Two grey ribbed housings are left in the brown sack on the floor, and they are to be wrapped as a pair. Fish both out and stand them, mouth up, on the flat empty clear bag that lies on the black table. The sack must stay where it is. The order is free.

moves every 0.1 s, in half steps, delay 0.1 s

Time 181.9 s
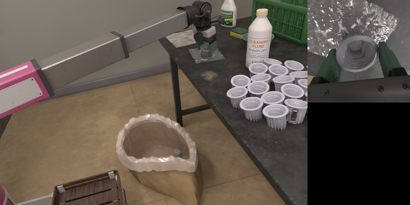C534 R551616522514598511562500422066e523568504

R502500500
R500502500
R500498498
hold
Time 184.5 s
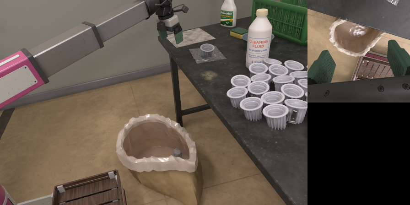C534 R505597519513599510563500422094e478552499

R398536495
R408556495
R421572496500498502500
R442586497
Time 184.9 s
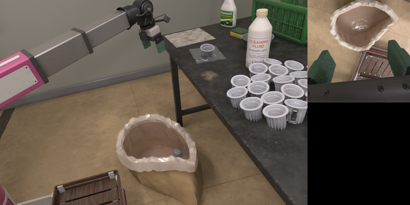C534 R485608518513599510564500423094e460562497

R458598498499498502500
R473604500
R485606499
R494608499
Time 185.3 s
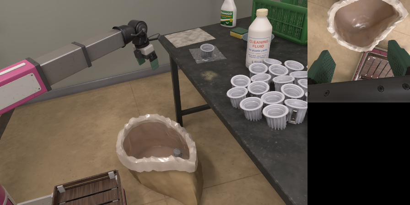C534 R479630518512599509565500424094e454581497

R498610499
R498610499500498502500
R496608499
R496608499
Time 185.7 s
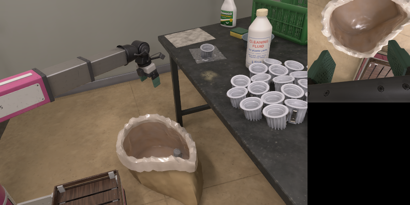C534 R478654518511599510565500424094e454602497

R496608499498500500500
R498608500
R496608501
R496608499500498502500
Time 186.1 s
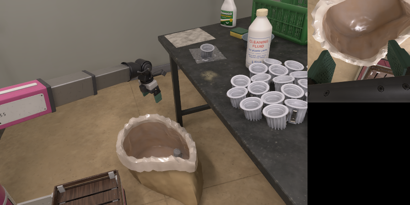C534 R477677519511599509565500424094e453622498

R496608499
R498608500
R496608501498500500500
R498608500
